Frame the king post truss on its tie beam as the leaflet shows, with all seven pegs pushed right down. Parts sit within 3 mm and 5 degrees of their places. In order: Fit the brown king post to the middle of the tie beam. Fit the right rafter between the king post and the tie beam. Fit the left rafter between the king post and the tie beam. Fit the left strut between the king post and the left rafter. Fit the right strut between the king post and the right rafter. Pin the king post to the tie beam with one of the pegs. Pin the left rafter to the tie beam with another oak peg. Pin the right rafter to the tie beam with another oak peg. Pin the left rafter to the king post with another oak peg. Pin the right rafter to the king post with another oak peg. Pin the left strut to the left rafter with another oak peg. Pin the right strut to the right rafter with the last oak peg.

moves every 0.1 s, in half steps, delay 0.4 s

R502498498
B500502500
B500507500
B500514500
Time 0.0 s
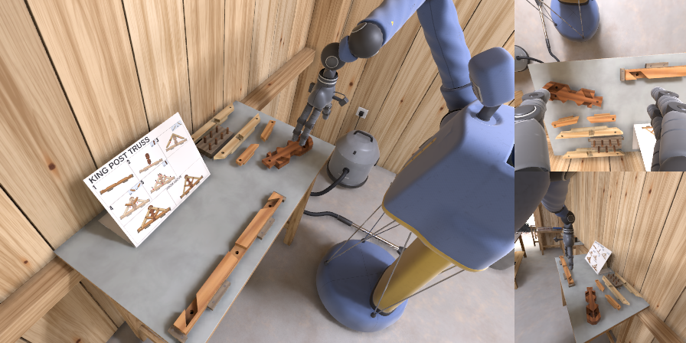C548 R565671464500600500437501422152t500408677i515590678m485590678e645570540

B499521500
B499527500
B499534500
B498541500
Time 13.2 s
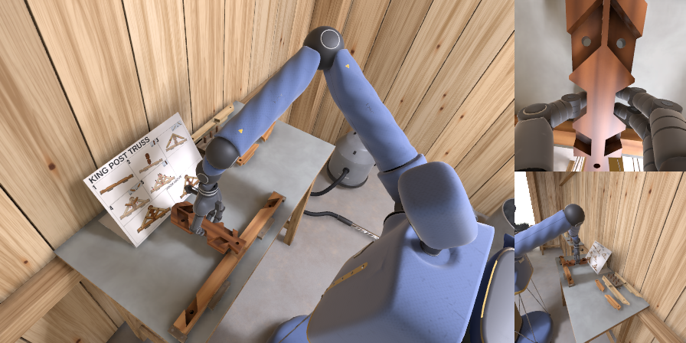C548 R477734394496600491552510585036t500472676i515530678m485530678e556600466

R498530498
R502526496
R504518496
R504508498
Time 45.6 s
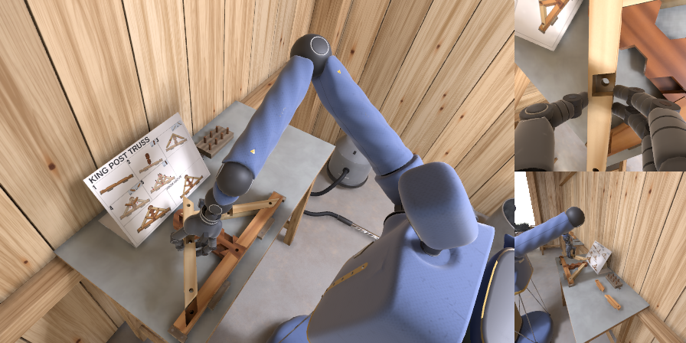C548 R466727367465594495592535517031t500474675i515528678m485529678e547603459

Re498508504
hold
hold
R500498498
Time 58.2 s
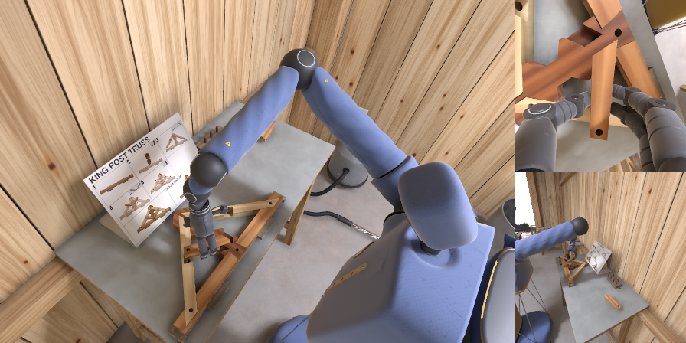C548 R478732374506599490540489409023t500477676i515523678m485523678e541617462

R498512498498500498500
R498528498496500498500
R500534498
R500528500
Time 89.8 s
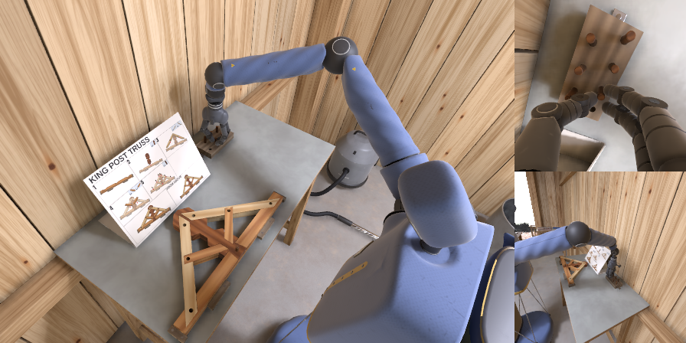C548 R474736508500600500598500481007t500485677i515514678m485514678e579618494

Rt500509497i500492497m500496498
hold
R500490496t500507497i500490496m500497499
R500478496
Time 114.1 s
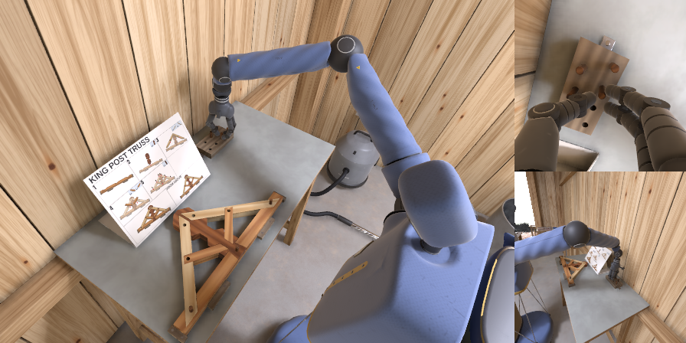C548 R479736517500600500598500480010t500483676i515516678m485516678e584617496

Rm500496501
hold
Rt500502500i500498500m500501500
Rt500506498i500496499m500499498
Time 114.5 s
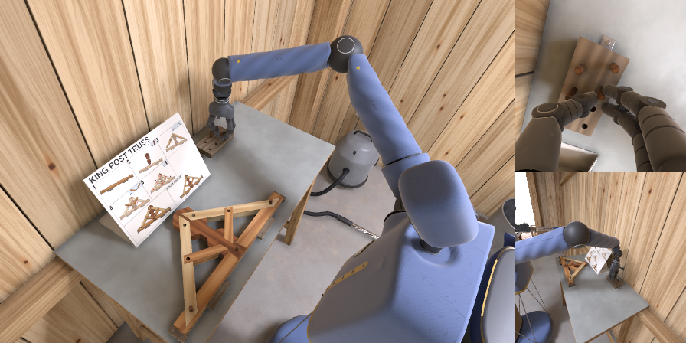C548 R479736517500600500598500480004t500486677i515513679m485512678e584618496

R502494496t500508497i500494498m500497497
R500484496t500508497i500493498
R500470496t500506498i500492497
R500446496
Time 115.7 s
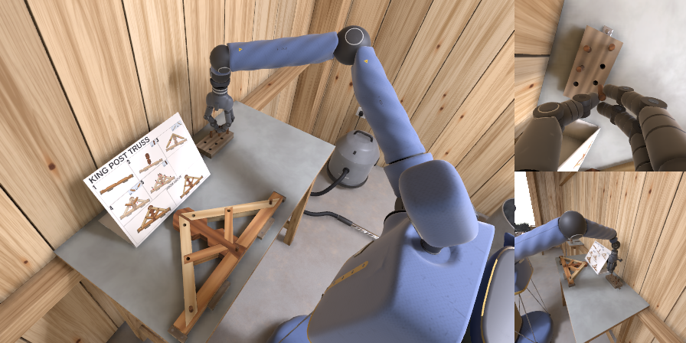C548 R477718506499600500598501480000t500488676i515513678m485506676e585608491

R478494375
R478496375e458498474
R476496375e453498469
R476496375e453500469
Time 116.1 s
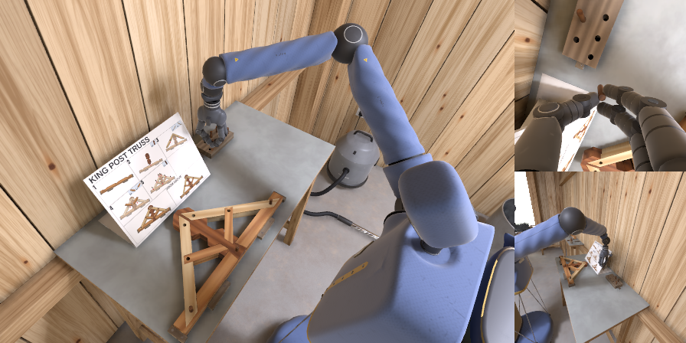C548 R472717480499600501598501480000t500488676i515513678m485505676e581605487

R476496375e451502467
R476496373498500502500e449502463
R476496375e448502459
R478498375500500502500
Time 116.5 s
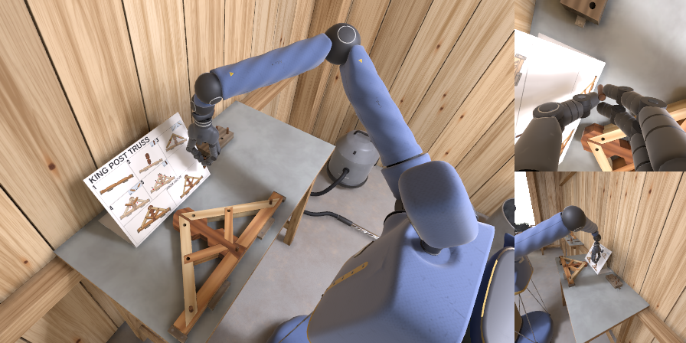C548 R467716454498600502598502480000t500488676i515513678m485505676e573603481

R478498379
R481498388
R483500402
R485504422e461506464
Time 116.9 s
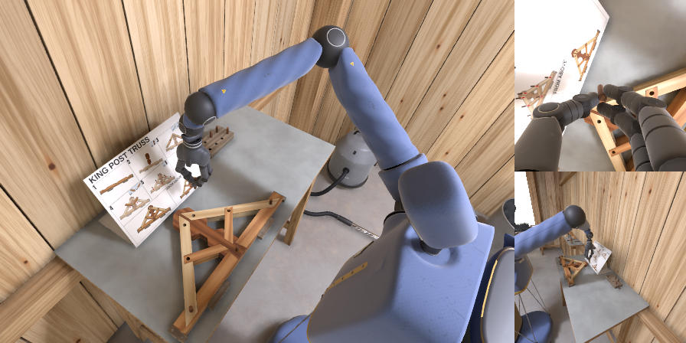C548 R463716430498600501598503480000t500488676i515513678m485505676e562602472

R488508439e469506471
R494510459
R498512478
R499506490t500504498i500490496
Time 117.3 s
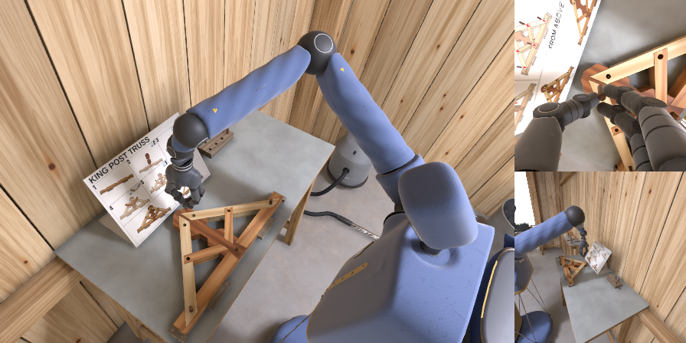C548 R458716405497600502598503480000t500488676i515513678m485505676e551602462

hold
hold
hold
R498516500499500492500
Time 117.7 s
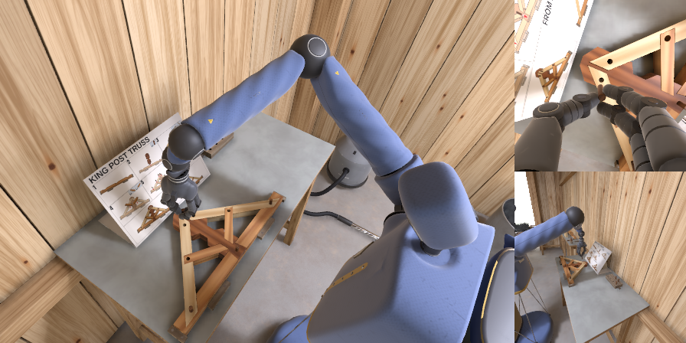C548 R456719398497600502598503480000t500488676i515513678m485505676e546603457

R496534502497500486500
R496540502497500488500
R498534500
R502528498
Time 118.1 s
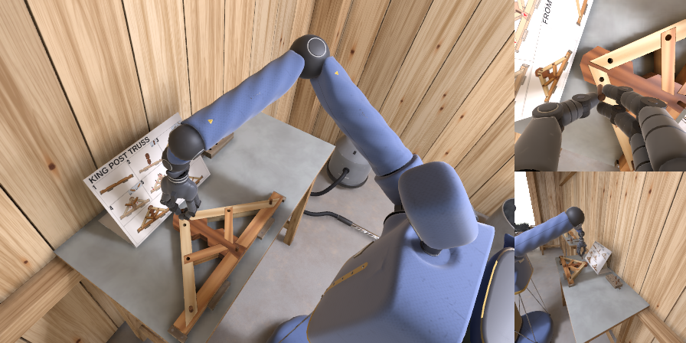C548 R456719397497600501598503480000t500487676i515512678m485505676e545603457

R504524496
R502524496502500500500
R500528498
R500532498
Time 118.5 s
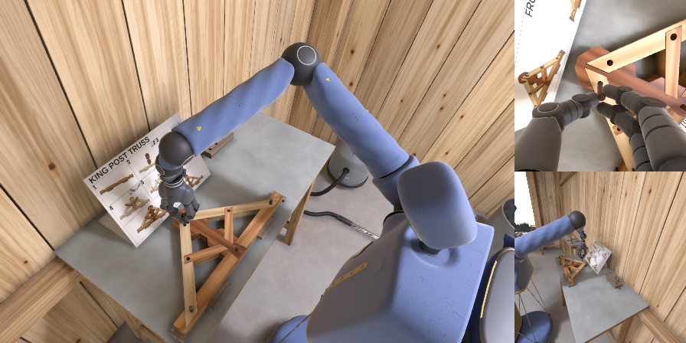C548 R456727398505600500598495480000t500487676i515512678m485505676e541609455

R500530498
R502522498
R500514498
R500506496
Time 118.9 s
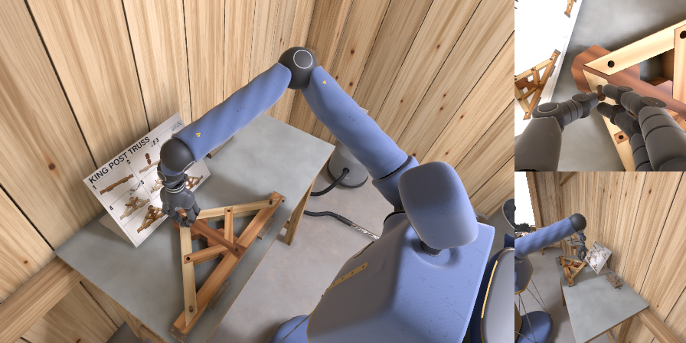C548 R456734398505600500598495480000t500487676i515512678m485505676e539612456

hold
hold
hold
Rt500502499i500495498
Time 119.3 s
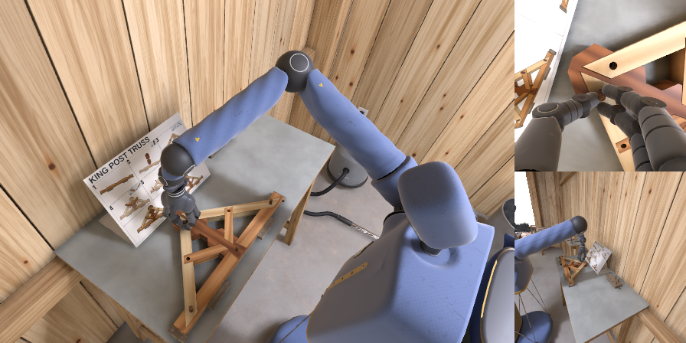C548 R456738399505600500598495480000t500487676i515512678m485505676e537616457

Rt500499500i500499500
Rt500498500i500502500m500502500
Rt500497500i500503500m500503500
Rt500497500i500504500m500505500
Rt500496500i500505500m500508501
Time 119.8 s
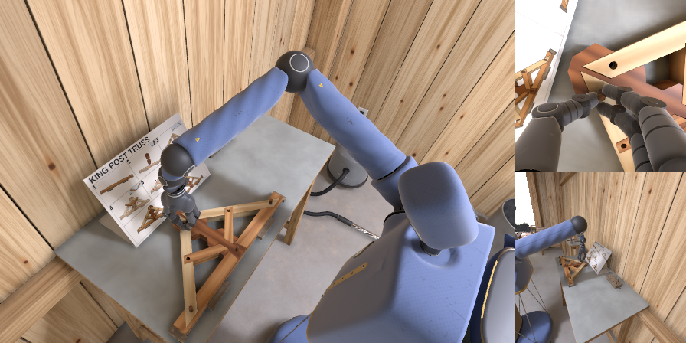C548 R456738398505600500598496480000t500487676i515512678m485505676e537616457

Rt500496501m500509502
Rt500496501i500502500
Rm500505502
Rm500503501
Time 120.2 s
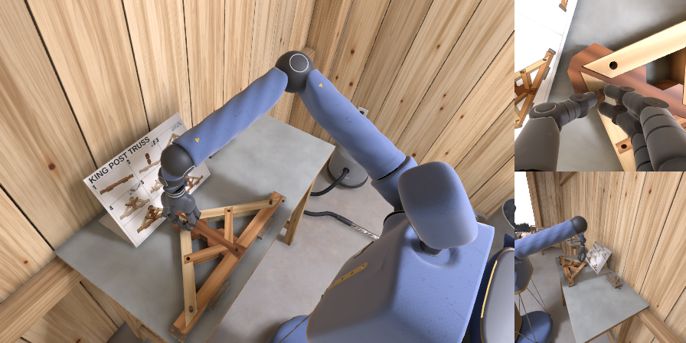C548 R456738398505600500598496480006t500483676i515516678m485509676e537616457

Rt500498500
Rt500498500
hold
Rt500498501
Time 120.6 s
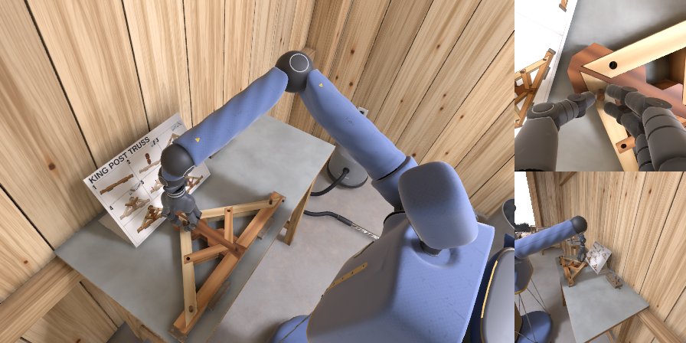C548 R456738398505600500598496480015t500480676i515518678m485517678e537616457

hold
R502500498
hold
hold
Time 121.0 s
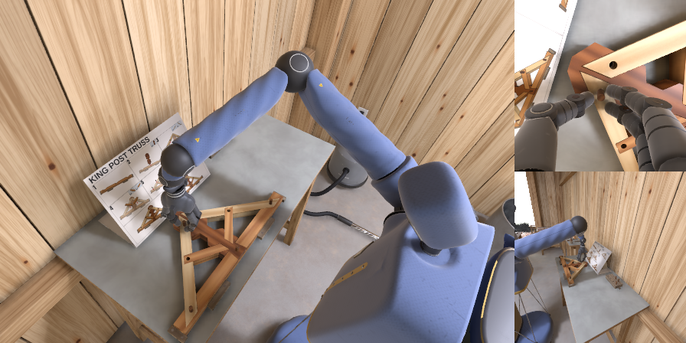C548 R456738398505600500598496480017t500479676i515518678m485518678e537616457

hold
hold
R500486498e500492496
R502470500e508482497
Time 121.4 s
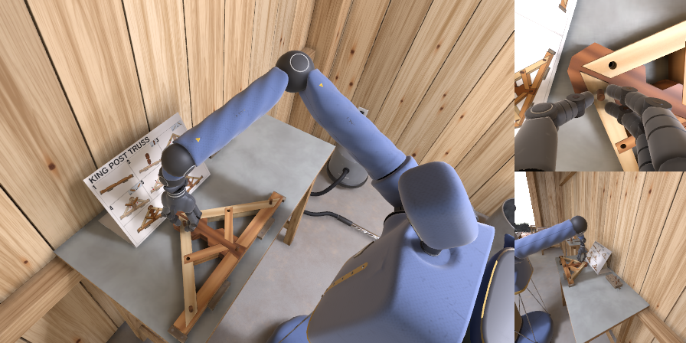C548 R456738398504600500598496480017t500479677i515518678m485518678e537616457

R511452515t500502500e522472506
R523444536
R539452570
R553472600500500502500
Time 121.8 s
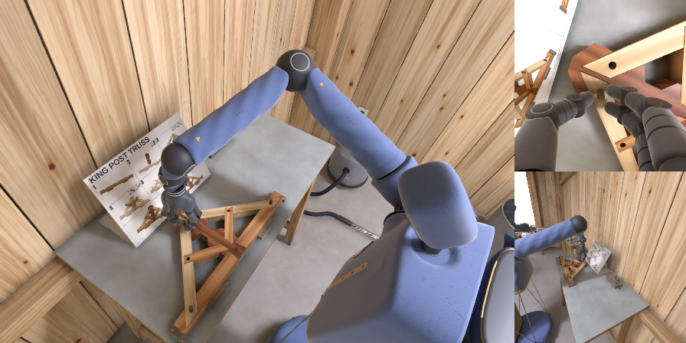C548 R456737399505600500598496480018t500478677i515518678m485518678e538615457

R559488616e583492576
R559494618e582494570
R553494618e578498564
R547496619502500500500e573502557
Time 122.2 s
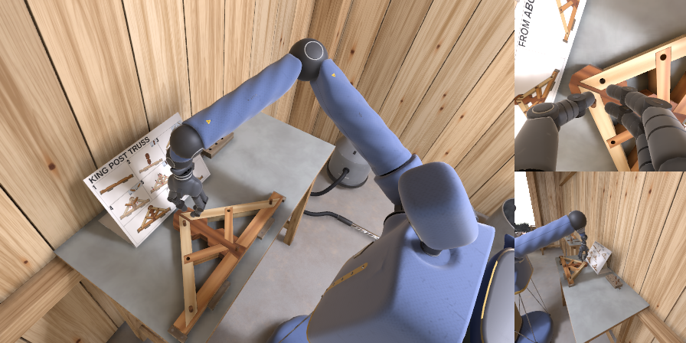C548 R462727410504600500598496480016t500480677i515518678m485518678e546608462

R538496622e570504549
R530496625e560506542
R518496630502500500500e549508535
R506494629502500502500e538510528
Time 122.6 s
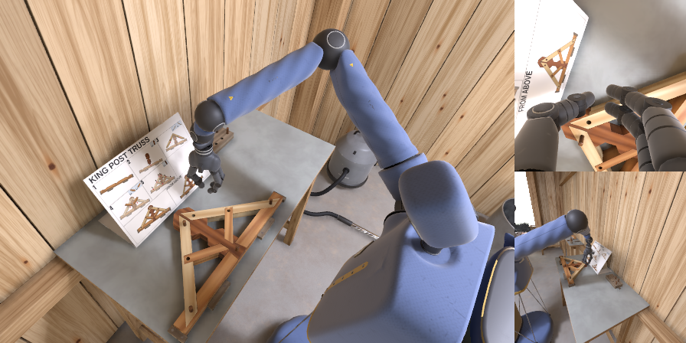C548 R474726436503600500598497480016t500480677i515518678m485518678e565607478

R493496630e522512518
R484496627e503514508
R472494626e486518503
R464494621502500502500e472520497
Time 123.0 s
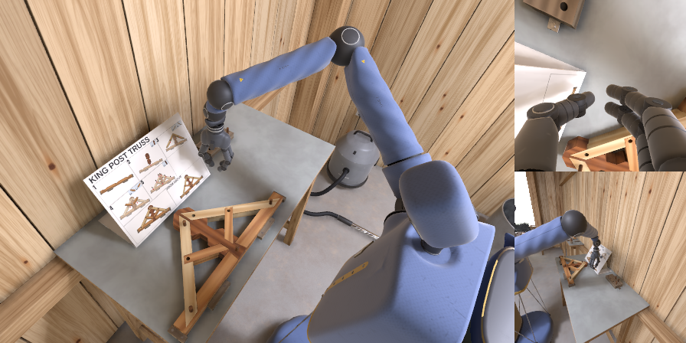C548 R480726464502600500598498480016t500480677i515518678m485518678e579607488

R461496613e465520493
R466500601504500502500
R472504584
R478506564504500502500
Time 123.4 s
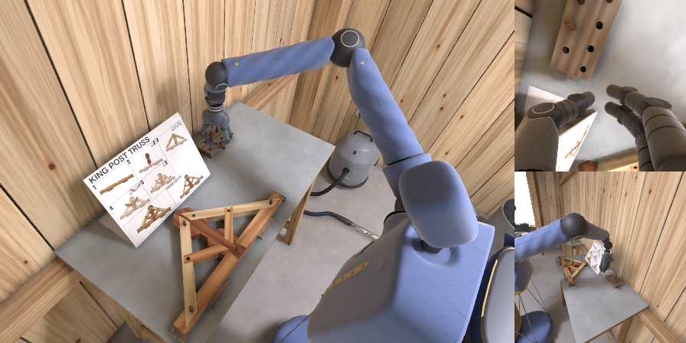C548 R475725492502600499598498480016t500480677i515518678m485518678e581610490

R484510539
R490512517
R495506506
hold
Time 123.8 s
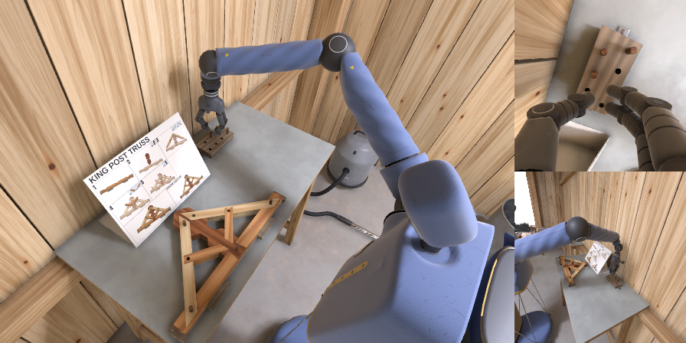C548 R469726514501600499598499480016t500480677i515518678m485518678e575614489

hold
hold
hold
R500506496
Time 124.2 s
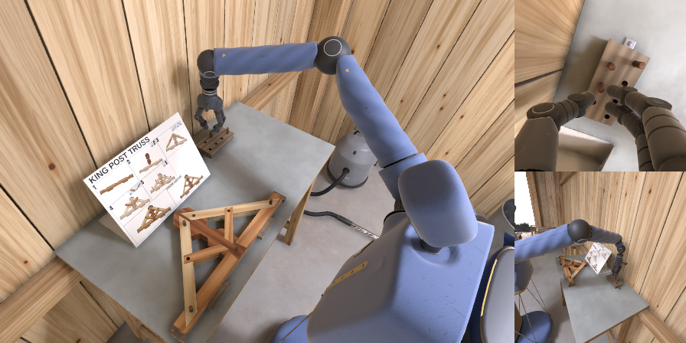C548 R467729518500600500598500480016t500480677i515518678m485518678e572616489

R500514496
R500524496
R500528496t500505500i500496500m500496500
R500524496t500506500i500495500m500495500
R500514496t500506500i500495500m500495500
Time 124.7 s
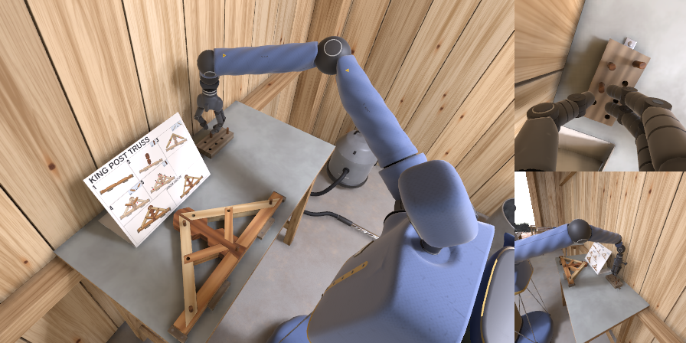C548 R467729518500600500598500480016t500480677i515518678m485518678e571617489

R500504496t500506500i500495500m500495500
Rt500506500i500495500m500495500
Rt500500499i500500499m500495500
Rt500503499i500497499m500499500
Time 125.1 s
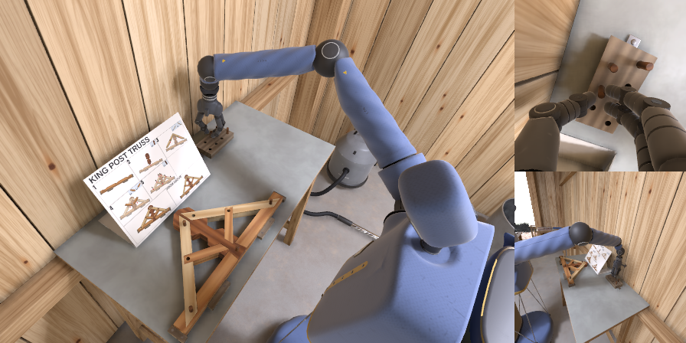C548 R467735518500600500598500480012t500482677i515517678m485517678e571620490

Rt500505498i500495498m500498499
Rt500509497i500493498m500497498
Rt500509496i500491497m500496498
hold
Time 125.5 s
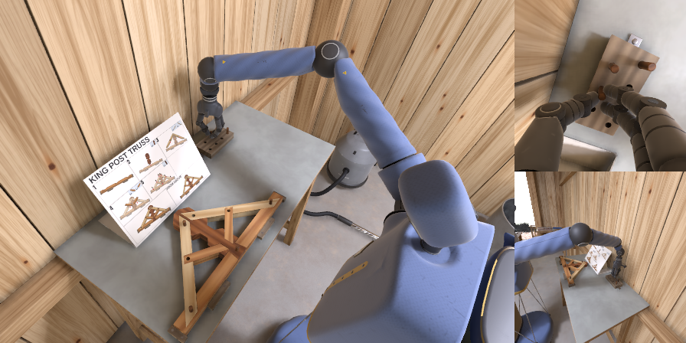C548 R467736518500600500598500480002t500487678i515514679m485510678e571621490

Ri500490496m500498499
Rt500507497
hold
hold
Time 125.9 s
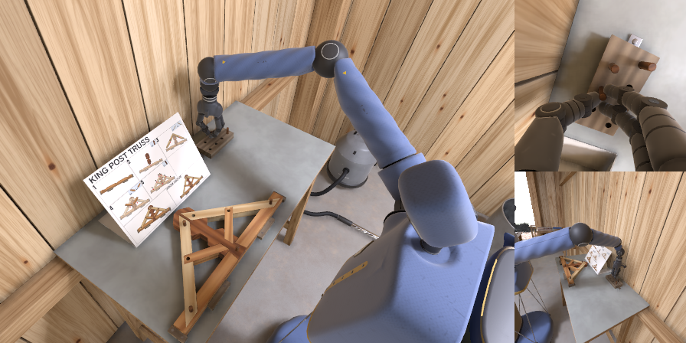C548 R467736518500600500598500480000t500489677i515515679m485508677e571621490

R500494496
hold
R500496496
hold
R500490498
